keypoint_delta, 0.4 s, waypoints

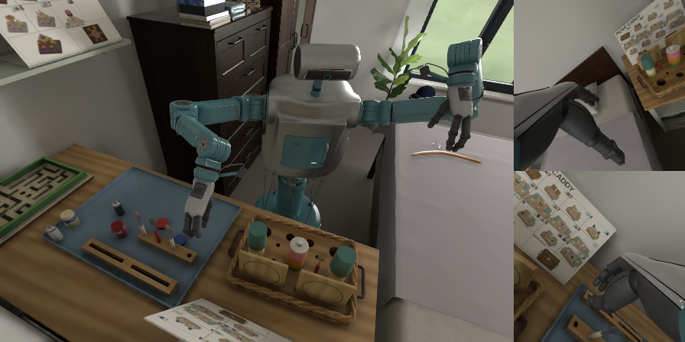R -129 577 412, -4 99 -13, -36 -13 -92, 21, tips 15 29 124, 21 65 125, 4 65 125. L 556 385 623, 0 100 0, 3 0 100, 96, tips 15 12 123, 21 -106 124, 4 -106 125. Base. Camera 778, 3 66 75, 100 -4 0

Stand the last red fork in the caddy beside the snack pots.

R356509557499500502494498495t500500500i500500500m500500500 L500500500 B500500500
